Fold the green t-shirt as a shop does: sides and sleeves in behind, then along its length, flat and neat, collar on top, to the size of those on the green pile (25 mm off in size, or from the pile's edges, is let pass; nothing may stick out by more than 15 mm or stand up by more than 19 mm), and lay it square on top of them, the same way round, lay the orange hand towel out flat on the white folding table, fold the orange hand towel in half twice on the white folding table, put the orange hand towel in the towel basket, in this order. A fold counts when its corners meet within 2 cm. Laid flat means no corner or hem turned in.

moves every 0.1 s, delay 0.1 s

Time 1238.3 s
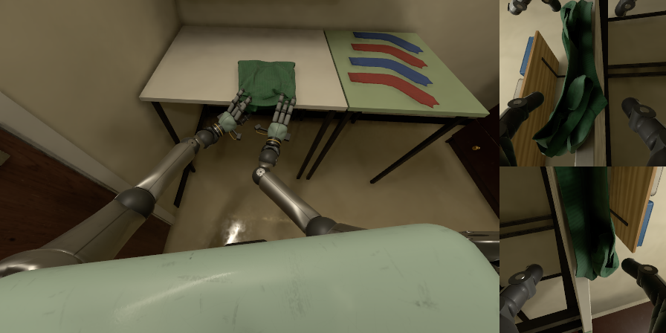C559 R537630399532477592498403476083t500448645i523602630m500549647r477599632e553631272 L498629402578484561501597524082t500552645i523397629m500452647r477398629e422613286 E494559

R500497499501500500500t500504500m500496500 L500496499m500505500
R500496499m500496500 L500495499t500497500m500505500
R500496499t500503500m500496500 L500495499500499499500t500497500m500505500
R501496499t500503500m500495500 L501496499t500497500m500505500
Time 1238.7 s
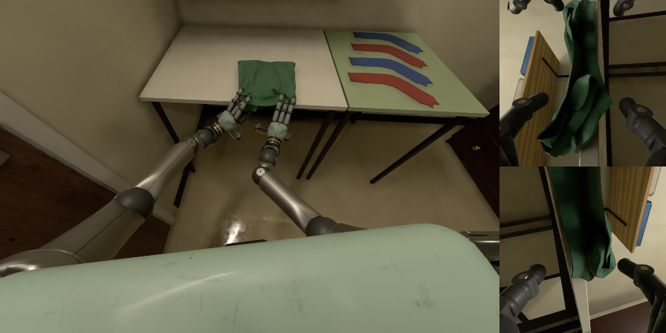C559 R537629399532476592498403475075t500451645i523602630m500544647r477599632e553631272 L498628402578484561501597524074t500548645i523397629m500457647r477398629e421613286 E494559

R501497499t500503500m500495500 L501496499500500500500t500497500m500505500
R500497499t500503500m500495500 L500496500t500497500m500505500
R500496499t500503500m500495500 L500496500t500497500m500505500
R500496500t500505500m500495500 L501496499t500496500m500505500
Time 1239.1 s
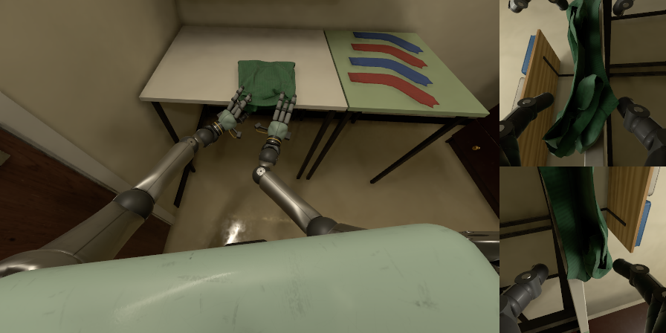C559 R537628399532476592498403475067t500454645i523602630m500539647r477599632e553631272 L498626402577483561502597524066t500545645i523397629m500462647r477398629e421613285 E494559

R501496500t500505500m500495500 L500495499t500496500m500505500
R501496499t500505500m500495500 L500496499t500496500m500505500
R500496499t500505500m500495500 L500496499t500495500m500505500
Rt500505500m500494500 Lt500495500m500506500
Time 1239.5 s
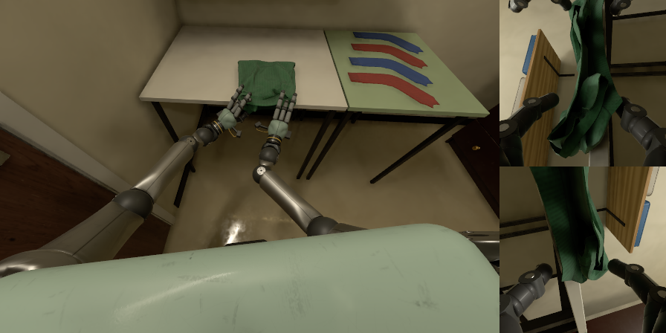C559 R537626399532476592498403475057t500459645i523602630m500534647r477599632e554631272 L498625402577483561502597524056t500542645i523397629m500468647r477398629e420613285 E494559

Rt500505500m500494500 Lt500495500m500506500
Rt500505500m500494500 Lt500495500m500506500
Rt500505500m500494500 Lt500495500m500506500
Rt500505500m500494500 Lt500495500m500506500
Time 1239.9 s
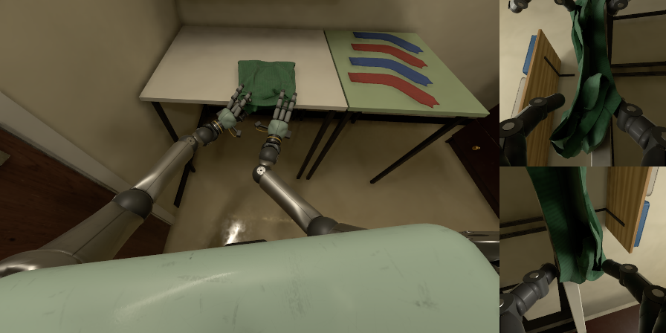C559 R537626399532476592498403475045t500464645i523602630m500527647r477599632e554631272 L498625402577483561502597524043t500536645i523397629m500475647r477398629e420613285 E494559

Rt500505500m500494500 Lt500495500m500506500
Rt500505500m500494500 Lt500494500m500506500
Rt500505500m500494500 Lt500494500m500506500
Rt500505500m500494500 Lt500494500m500506500
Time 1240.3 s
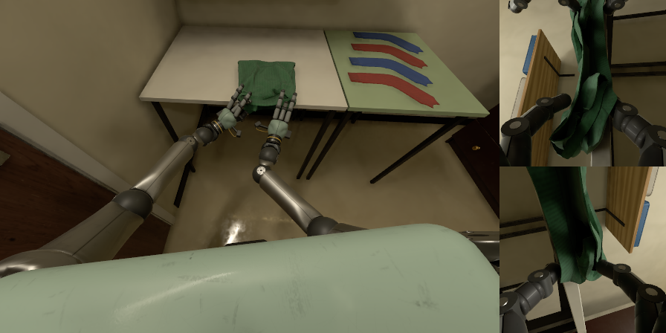C559 R537626399532476592498403475033t500469645i523602630m500520647r477599632e554631272 L498625402577483561502597524031t500531645i523397629m500482647r477398629e420613285 E494559

Rt500505500m500494500 Lt500494500m500506500
Rt500505500m500494500 Lt500494500m500506500
Rt500505500m500494500 Lt500494500m500506500
Rt500505500m500494500 Lt500494500m500506500
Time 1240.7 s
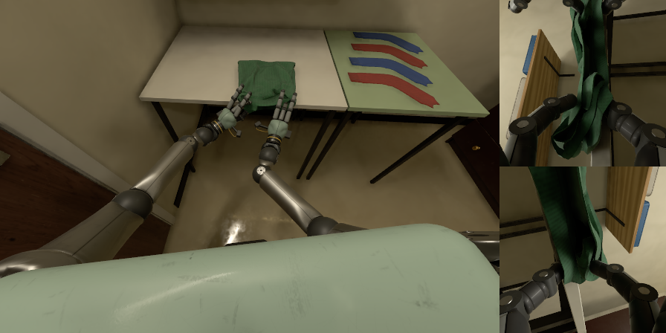C559 R537626399532476592498403475022t500474645i523602630m500514647r477599632e554631272 L498625402577483561502597524020t500525645i523397629m500488647r477398629e420613285 E494559

Rt500505500m500494499 Lt500494500m500506500
Rt500505500m500494499 Lt500494500m500506500
Rt500505500m500494500 Lt500494499m500506499
Rt500505500m500495500 Lt500494499m500506499
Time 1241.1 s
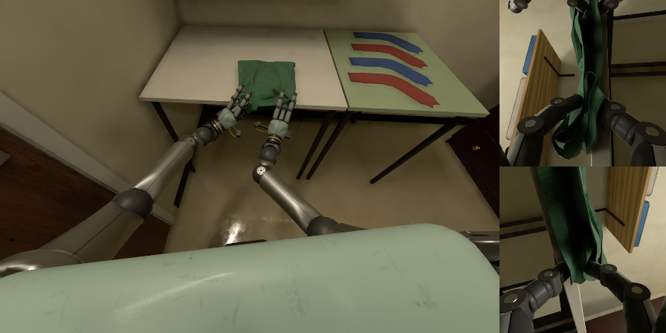C559 R537626399532476592498403475010t500479645i523602630m500507647r477599632e554631272 L498625402577483561502597524008t500519645i523397629m500494647r477398629e420613285 E494559

Rt500505500m500495500 Lt500494499
Rt500505500m500496500 Lt500494500
Rt500506500 Lt500499500m500503499
Rt500506499 Lt500486494i500503503m500522488r500502502
Rt500507499 Lt500474486i500506505m500539473r500505504
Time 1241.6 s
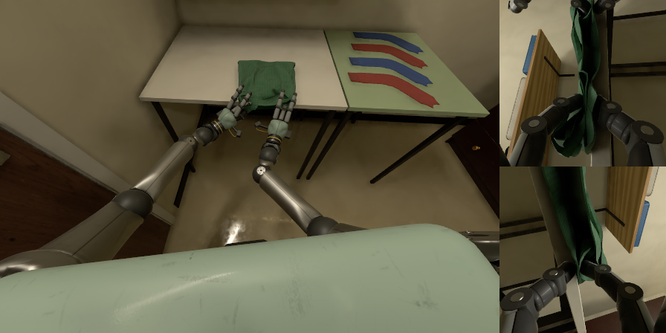C559 R537626399532476592498403475002t500484646i523602630m500504648r477599632e554631272 L498625402577483561502597524004t500516646i523397629m500495648r477398629e420613285 E494559

Rt500503499m500496498 Lt500466478m500547458r500506505
Rt500506498i500499500m500491496r500502498 Lt500467479i500506505m500546459r500506505
Rt500507497i500498502m500488495r500500499 Lt500467480i500506505r500506505
Rt500520490i500497502m500471482r500499500 L501498499i500507505r500507505
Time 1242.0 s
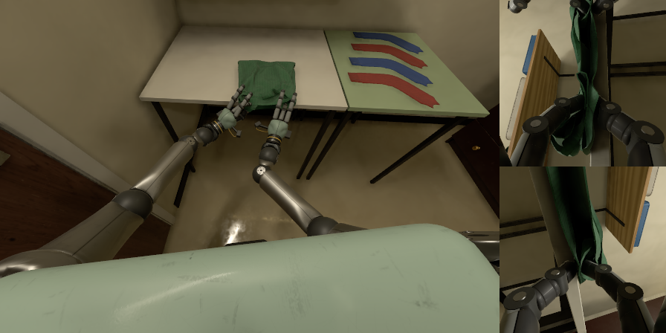C559 R537626399532476592498403475002t500485646i523601631m500504648r477599633e554631272 L498625402577483561502597524000t500515645i523403634m500497647r477403634e420613285 E494559

Rt500531482i500497503m500457466r500498501 Li500507505r500507505
R501499498t500535478i500495504m500453458r500497502 L500499498499500500500i500506504r500507504
R500499495499500501500i500494505r500497502 L500499496i500507504r500507504
R500499493i500494505r500498501e505502498 L500499494499500500500r500507504
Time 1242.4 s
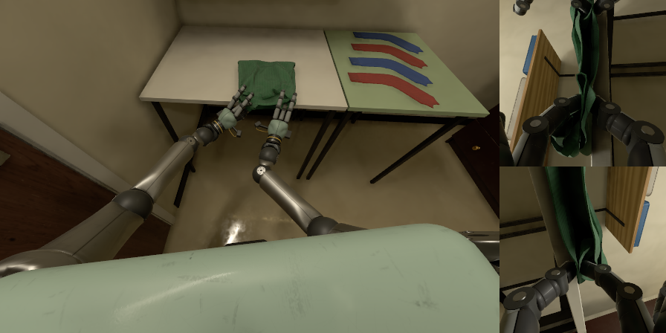C559 R537626398532476592498403476000t500486646i523596635m500503647r477591639e554631271 L498624402577483561502597524000t500514644i523411640m500496648r477412640e420614285 E494559

R500499492498500500500i500495504 L500498494498500501500r500507504
R500498492r500501499 L499499494i500504502r500506503
R500498492498500500500 L499498493498500500500i500504502
R500498491i500499501 L500499492i500504502r500503501
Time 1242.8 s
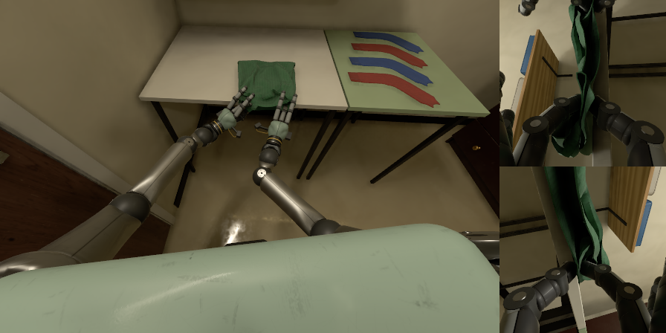C559 R537626396532479592499402478000t500486646i523590639m500503647r477585642e556632270 L498624400577485561501598522000t500514644i523416642m500496648r477419644e418615283 E494559

R500498491498500500500 L500498493498500500500i500503501r500502501
R500499491 L500498493i500503501
R499498492499500500500 L499498494499500500500i500503501
R499498492499500500500 L499499494499500500500
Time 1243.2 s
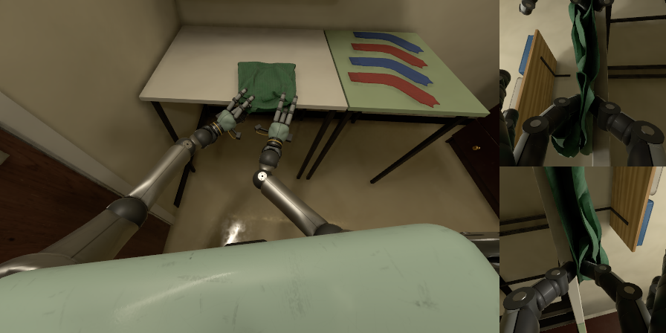C559 R537625392532481593499402481000t500486646i523589640m500503647r477584643e557633267 L498624397577487562501598519000t500514644i523421644m500496648r477422645e417616280 E494559

R500498493498500501500 L500499494498500500500
R500499495
R500499497 L500499498
hold
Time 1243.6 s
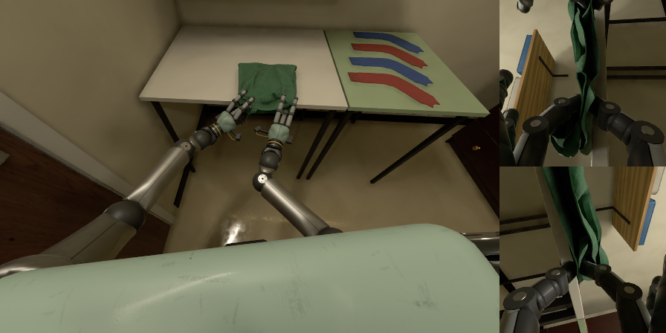C559 R536625390532484593500401483000t500486646i523589640m500503647r477584643e558633265 L498624395577488562501599517000t500514644i523422645m500496648r477422645e415617278 E494559

hold
hold
R501498499t500534479m500455460r500505497 L501497499t500469482m500546460
R501497499499500500500t500521488i500503498m500470477 L501496499499500500500t500482490i500494497m500531476r500494497
R501496500t500493498i500506495m500506497r500510493 L500496499t500509500i500486492m500494496r500486492
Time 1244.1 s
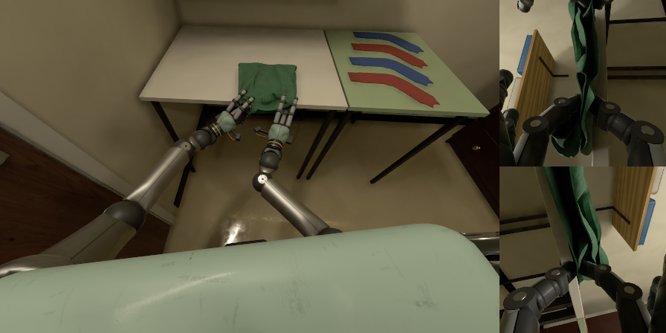C559 R536625390532484593500401483000t500485646i523589640m500503647r477586642e558633264 L498623395577488562502599516000t500514644i523422645m500496648r477421645e415617278 E494559

R500496500499500500500t500472500i500512491m500537500r500512491 L499497500499500501500t500529501i500478486m500465499r500477485
R500496499t500468500m500542500 L499497500499500501500t500533501i500483489m500459499
R501496499499500500500t500471500i500510492m500538500r500509493 L500496499499500500500t500530500i500487491m500462500r500488491
R501496499498500500500t500486499i500507494m500517499 L500496499498500500500t500514499m500483499r500495496
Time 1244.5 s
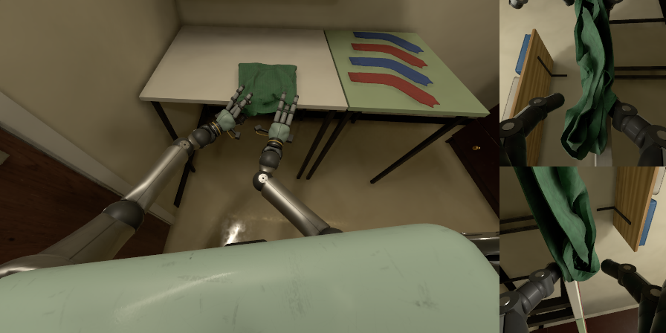C559 R536624390532485594500401485052t500464646i523597634m500534647r477594637e558633264 L497622395578490562501599515053t500536645i523402633m500466647r477401632e415617278 E494559

R500496500i500504496m500504499 L500496500t500505500i500497497m500496500
R500497500499500500500t500499500r500504497 L500496500499500500500r500499499
R501496500499500500500m500499500r500504497 L500496499499500500500
R501496499499500500500r500504496 L500496499499500500500t500499500i500496497
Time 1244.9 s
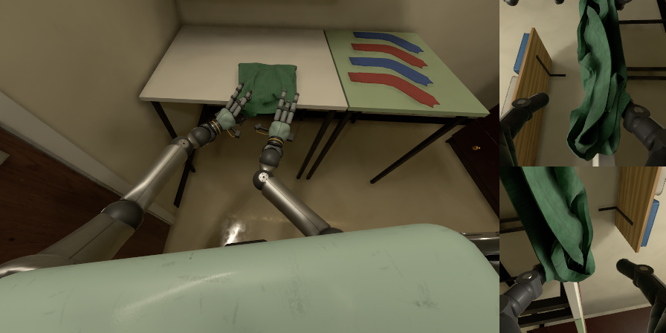C559 R537622390532488594499401487071t500455645i523602629m500543646r477599632e559633265 L497621395578491563501599513071t500546645i523401632m500457647r477398630e414616278 E494559

R500496499499500500500r500504497 L500496499499500500500i500496496r500498498
R500496499499500500500r500504497 L500496500499500500500
R501496500499501500500 L500496500i500499499
R501497500498501500500r500501499 L500496499499500501500
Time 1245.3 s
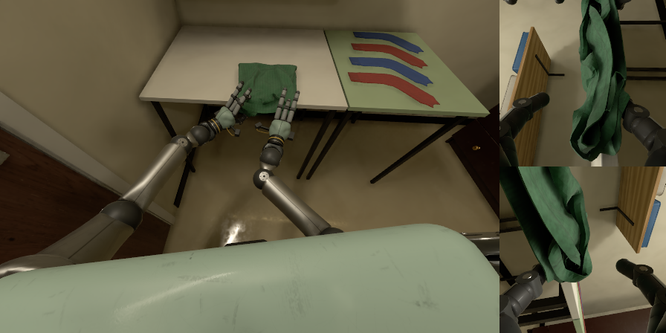C559 R537621390532489594499401488071t500455645i523602629m500543646r477602630e559633265 L497620396578492563501599511070t500545645i523398629m500457647r477399631e414616279 E494559

R500496500r500501499 L500496499
R500496499499500500500 L500496499499500500500
R501496499 L500497500498500500500
R501497501499500500500 L499497501
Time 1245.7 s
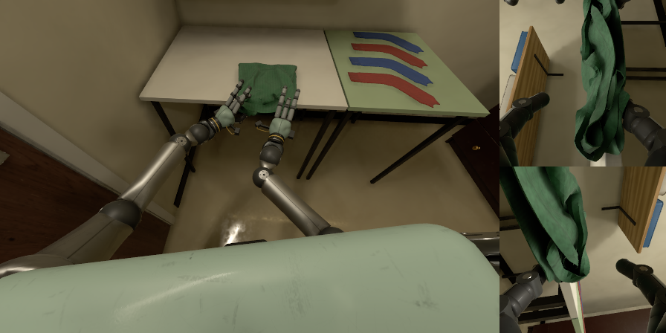C559 R537620390533491594499400491071t500455645i523602629m500543646r477601630e558633265 L497619396578494563500600509070t500545645i523397629m500457647r477399631e413616279 E494559

R502498503 L499497502
R502498504499500500500 L499498503499500500500
R503498505 L499498503
R503498505499500500500 L498498503499500500500
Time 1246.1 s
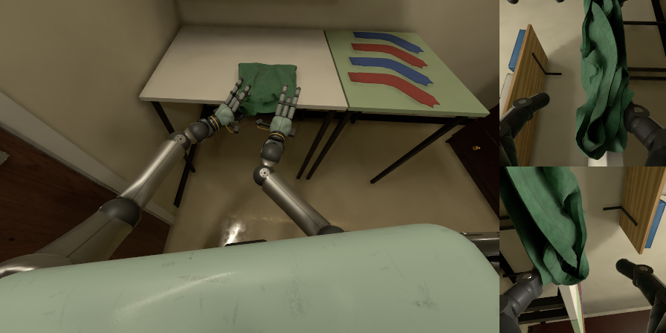C559 R538619392533492594499400492071t500455645i523602629m500543646r477601630e558633267 L496618397578495563500600508070t500545645i523398629m500457647r477399631e413615280 E494559

R503498505 L498498504
R503498505499500500500 L498497504499500500500
R503498506 L499498504
R503497506499499500500 L498498504499500500500
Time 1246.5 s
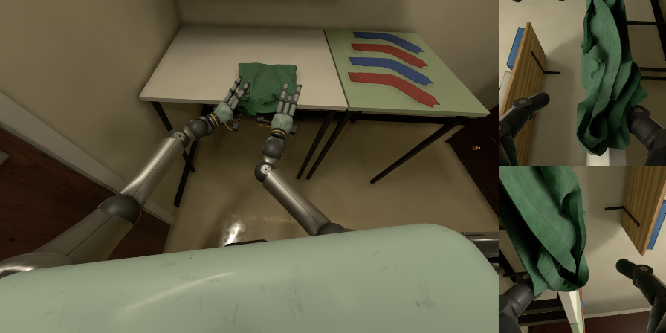C559 R539619395533494594499400494071t500455645i523602629m500543646r477601630e559632268 L496617399578496563500600506070t500545645i523398629m500457647r477399631e413614282 E494559

R503497505 L498498504
R503498505499500500500 L498497503499500500500
R503498505 L499498503
R502498504499500500500 L498498503499500500500
